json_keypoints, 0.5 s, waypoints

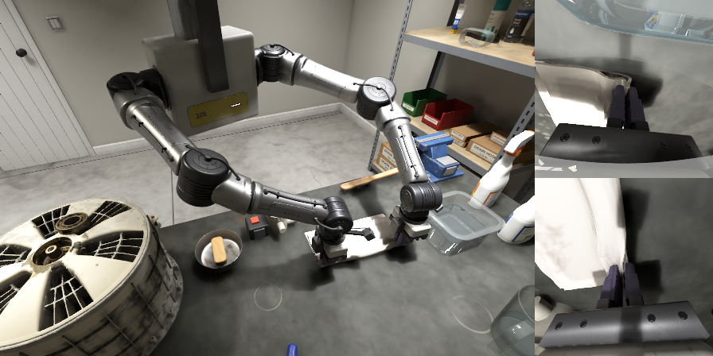R 569 71 812, 0 0 -100, 95 -31 0, 8. L 643 296 811, 0 0 -100, 95 -32 0, 4. Base. Camera 870 -283 1468, -68 39 -63, 53 85 -5
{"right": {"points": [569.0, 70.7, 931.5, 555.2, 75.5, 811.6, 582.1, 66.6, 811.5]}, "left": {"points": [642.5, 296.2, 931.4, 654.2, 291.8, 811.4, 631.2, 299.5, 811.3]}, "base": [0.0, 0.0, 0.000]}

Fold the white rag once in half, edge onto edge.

{"right": {"points": [568.6, 71.4, 931.8, 541.9, 80.6, 811.9, 595.2, 63.0, 811.8]}, "left": {"points": [642.4, 296.3, 932.1, 668.6, 287.3, 812.3, 617.1, 304.5, 812.0]}, "base": [-0.2, 0.0, 0.000]}
